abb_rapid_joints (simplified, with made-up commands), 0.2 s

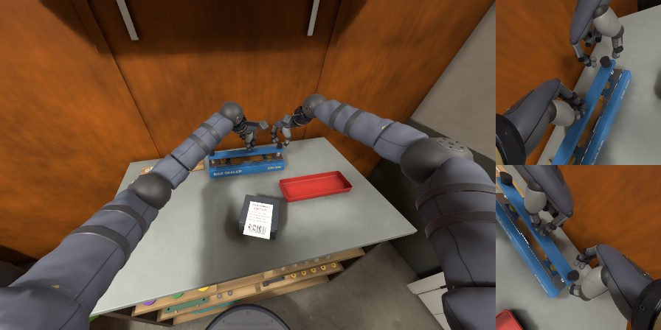R joints 90 28 -92 60 93 -52 -3, 722 -140 131, 0 0 -100, 82 57 0, 38, tips 15 20 124, 24 73 125, 7 74 125, -9 40 66, -21 39 59. L joints 69 5 -50 62 41 -74 17, 700 -9 121, 0 0 -100, -90 43 0, 0, tips 15 -41 123, 24 -50 126, 5 -50 125, -10 -40 60, -21 -40 54. Torso joints 631. Base. Head 0 43. Camera 133 0 547, 73 0 -68, 0 -100 0
T_ROB_R: MoveAbsJ [90.3,27.7,-91.6,60.1,92.6,-51.8,-2.8], v10, fine, tool0;
T_ROB_R: g_MoveTo 37.9;
T_ROB_R: Set_thumb [15.0,20.3,123.9];
T_ROB_R: Set_index [23.8,72.8,124.9];
T_ROB_R: Set_middle [6.5,73.6,124.8];
T_ROB_R: Set_ring [-9.4,39.9,66.1];
T_ROB_R: Set_little [-21.0,38.7,59.3];
T_ROB_L: MoveAbsJ [68.7,5.0,-50.1,62.2,40.7,-74.0,16.7], v10, fine, tool0;
T_ROB_L: g_MoveTo 0.0;
T_ROB_L: Set_thumb [15.2,-41.2,123.3];
T_ROB_L: Set_index [24.2,-50.1,125.7];
T_ROB_L: Set_middle [5.4,-49.6,125.1];
T_ROB_L: Set_ring [-10.0,-40.1,59.9];
T_ROB_L: Set_little [-21.4,-40.1,54.3];
Set_torso [630.5];
Set_base [0.0,0.0,0.0];
Set_head [0.0,43.0];

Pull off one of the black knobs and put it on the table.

T_ROB_R: MoveAbsJ [89.9,27.7,-93.6,60.2,93.3,-49.7,-2.7], v80, fine, tool0;
T_ROB_R: g_MoveTo 38.2;
T_ROB_R: Set_thumb [15.1,20.0,124.0];
T_ROB_R: Set_middle [6.5,73.8,124.9];
T_ROB_R: Set_ring [-9.5,40.0,66.0];
T_ROB_R: Set_little [-20.9,38.6,59.1];
T_ROB_L: MoveAbsJ [67.7,5.0,-50.4,62.0,40.3,-72.9,16.5], v50, fine, tool0;
T_ROB_L: Set_thumb [15.4,-43.0,122.6];
T_ROB_L: Set_index [23.6,-48.2,124.9];
T_ROB_L: Set_middle [6.1,-48.6,124.3];
T_ROB_L: Set_ring [-10.0,-42.1,59.9];
T_ROB_L: Set_little [-21.0,-40.2,53.5];
Set_head [0.1,43.0];
